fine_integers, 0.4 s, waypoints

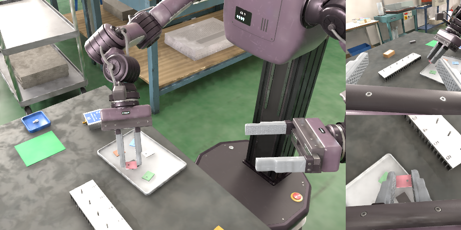R 621 106 48, 32 58 -75, 87 -49 0, 24. L 501 341 199, 77 -64 -7, -63 -74 -23, 110. Camera 891 603 617, -48 -62 -62, -79 62 0
62144,10607,4787,-22785,-13323,-8626,2420,50072,34117,19875,18738,-9346,19001,11000

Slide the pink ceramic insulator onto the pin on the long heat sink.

68491,14028,6835,-23719,-11527,-9667,1828,50102,34160,19841,18736,-9356,19008,11000
